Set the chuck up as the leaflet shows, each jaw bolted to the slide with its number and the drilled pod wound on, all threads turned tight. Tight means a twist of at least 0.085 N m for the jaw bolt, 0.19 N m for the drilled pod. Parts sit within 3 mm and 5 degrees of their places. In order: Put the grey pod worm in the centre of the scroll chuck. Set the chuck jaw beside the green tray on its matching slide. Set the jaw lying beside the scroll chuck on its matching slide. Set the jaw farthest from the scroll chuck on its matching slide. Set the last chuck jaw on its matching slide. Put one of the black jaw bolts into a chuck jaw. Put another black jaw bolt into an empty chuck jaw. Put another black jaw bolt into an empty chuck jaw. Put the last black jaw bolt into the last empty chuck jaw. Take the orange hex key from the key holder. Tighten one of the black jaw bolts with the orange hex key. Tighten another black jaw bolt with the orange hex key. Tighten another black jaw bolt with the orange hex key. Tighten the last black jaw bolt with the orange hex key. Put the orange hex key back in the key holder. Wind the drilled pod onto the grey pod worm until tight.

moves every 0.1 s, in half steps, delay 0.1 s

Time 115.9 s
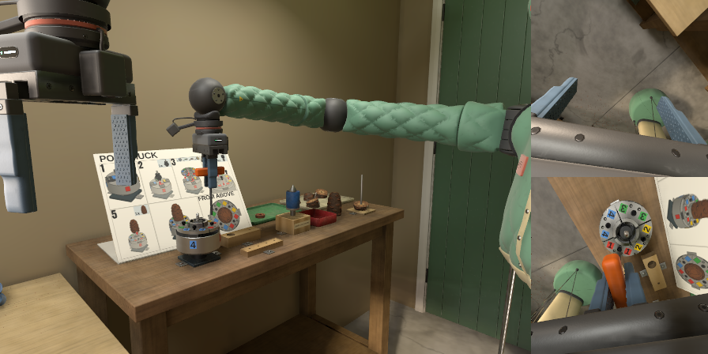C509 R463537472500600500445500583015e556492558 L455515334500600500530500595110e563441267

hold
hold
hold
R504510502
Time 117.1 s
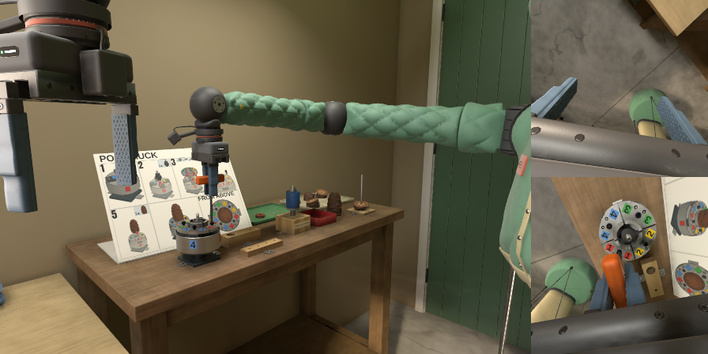C509 R463543472500600500442500581015e556496558 L455514334500600500530500595110e563441267

R502500502500536500500
R502500502500526500500
hold
hold
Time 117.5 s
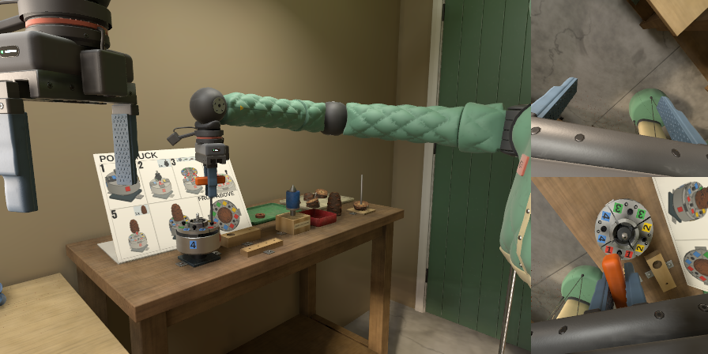C509 R463544472500600500459500591015e556496558 L455514334500600500530500595110e563441267

R502498500500546500500
R502498500500592500500
R504496500500614500500
R504496502500616502500e491496488
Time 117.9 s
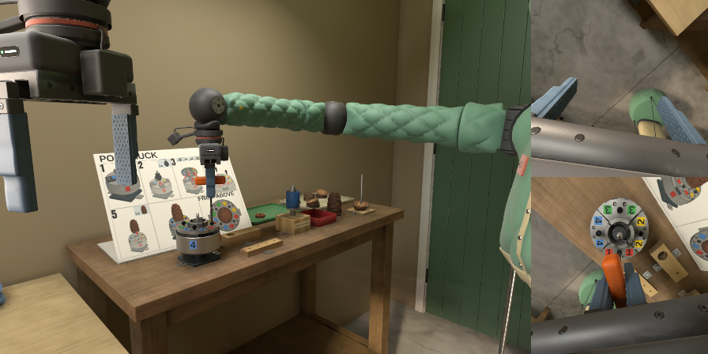C509 R463544472500600500490500600015e556495558 L455515334500600500530500595110e563441267

R504496502500618502500
R502496502498618500500
R502496500498616500500
R502496500500614500500
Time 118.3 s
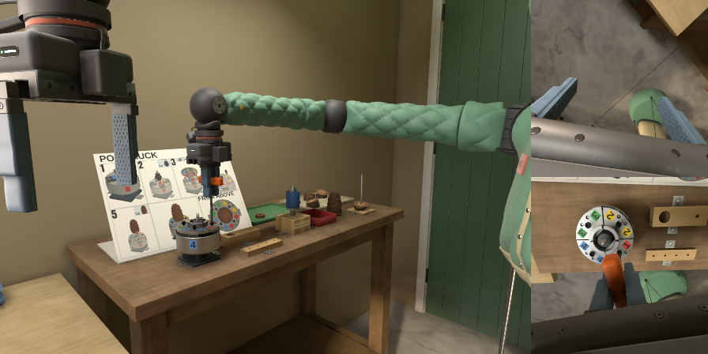C509 R463544472500600500573500568015e556494558 L455515334500600500530500595110e563441267

R502496500500616502500e491492486
R502496500500616502500
R502496502500616500500
R502496502500616500500
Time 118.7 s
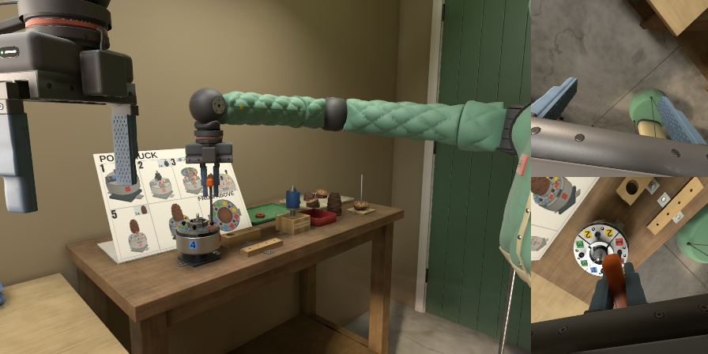C509 R463544472500600500600500502015e557492558 L455515334500600500530500595110e563441267

R502496502498618500500
R504496502500618502500
R504496502500616502500
R502496502500616500500e491492486
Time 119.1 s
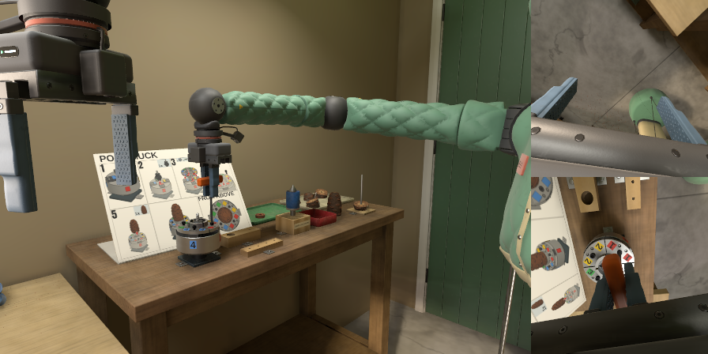C509 R463544472500600500570500428015e557491558 L455515334500600500530500595110e563441267

R502496502500616500500
R502496500500616500500
R502498502500616502500
R502498502500618502500
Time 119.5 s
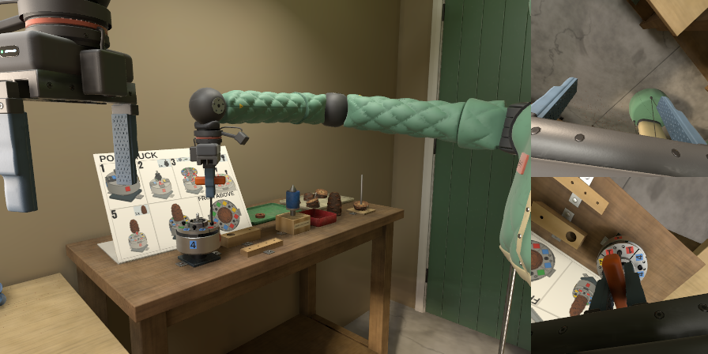C509 R463544472500600500494500400015e557488558 L455515334500600500530500595110e563440267

R502498502500618500500
R502498502500618500500
R502498502500616500500e493488486
R504496502500614502500
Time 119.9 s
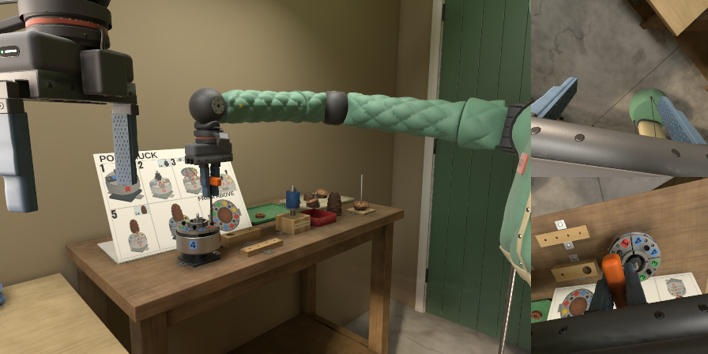C509 R463544472500600500422500437015e557487558 L455514334500600500530500595110e563440267

R504496502500612502500
R504492502500578500500
R502486502500528500500
R502484500500468500500
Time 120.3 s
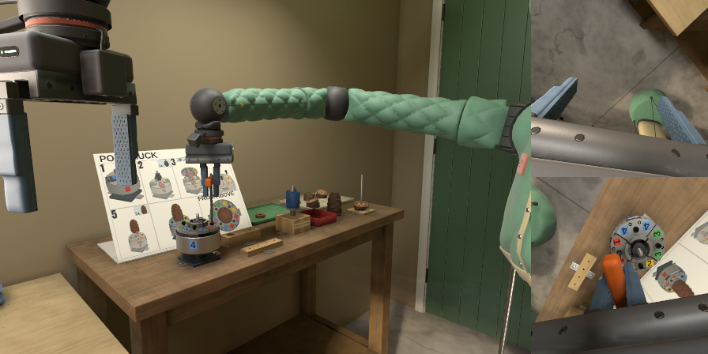C509 R463544472499600500400499504015e558483558 L455515334500600500530500595110e563440267

R502488500500418500500
R504494502500392500500
R504498502500384500500
R502498502500388502500
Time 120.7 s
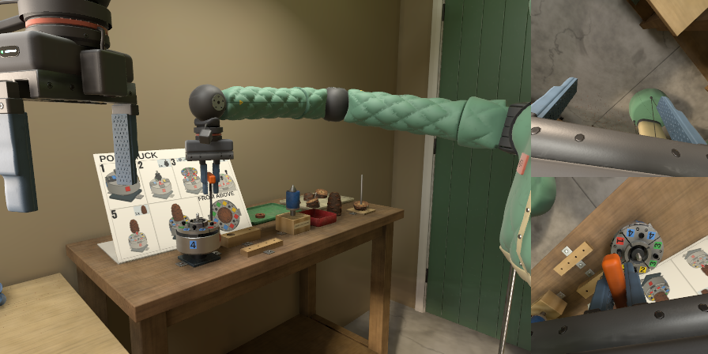C509 R463542472500600500413500452015e557485558 L455514334500600500530500595110e563440267

R502498500500386502500
R502496502500386500500
R504496500500386500500e489516489
R502496500500384500500
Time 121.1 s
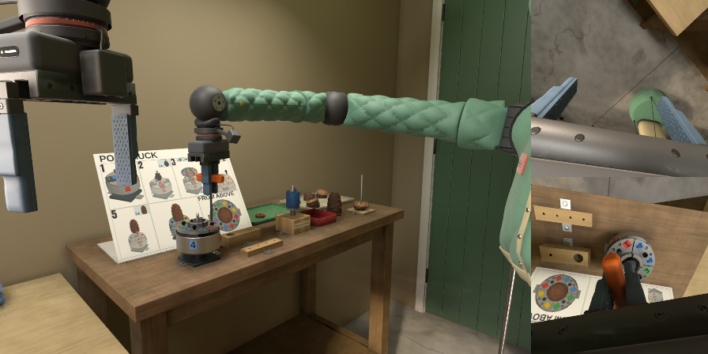C509 R463542472500600500465500406015e557488558 L455514334500600500530500595110e563440267

R504496502500386502500
R504498502500388500500
R502498502500388500500
R502498500500386500500
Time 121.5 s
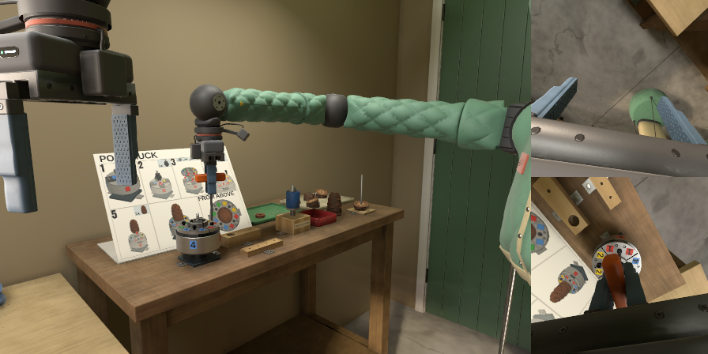C509 R463542472500600500553500415015e557490558 L455514334500600500530500595110e563440267

R504496502500384502500e491512490
R504496502500384500500
R504496502500384500500
R504498500500386500500
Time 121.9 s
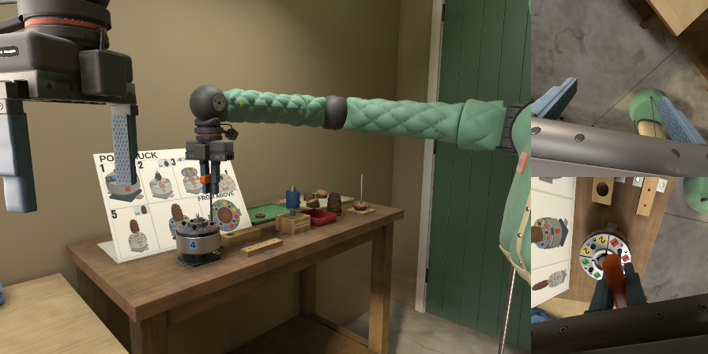C509 R463542472500600500596500471015e557491558 L455514334500600500530500595110e563440267

R502496502500384500500
R502496502500386500500
R502496502500384500500
R504498502500386500500e493508490
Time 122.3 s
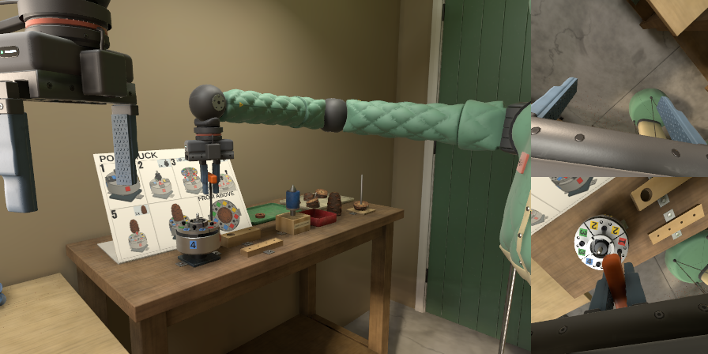C509 R463542472500600500587500550015e556493558 L455515334500600500530500595110e563440267

R504496502500384500500
R504496502500386502500
R502496500500386500500
R502498502500384500500
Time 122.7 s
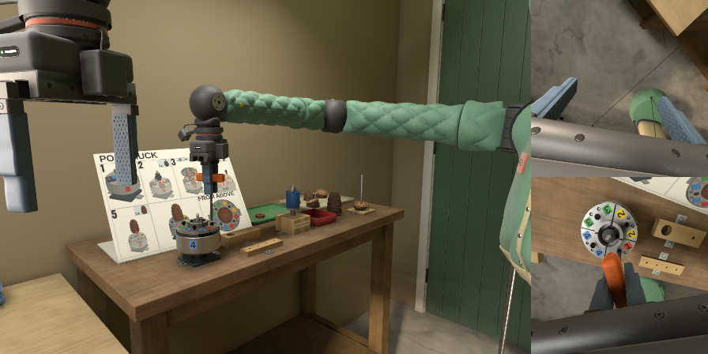C509 R463542472500600500524500597015e556494558 L455514334500600500530500595110e563440267

R502496500500386500500
R504500502500414500500
R504506502500472500500
R502510502500512502500
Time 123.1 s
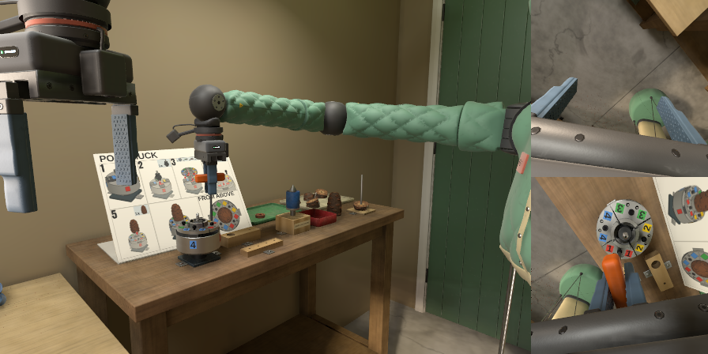C509 R463542472500600500451500587015e556496558 L455515334500600500530500595110e563440267

R502506500
hold
hold
R502498502500546500500
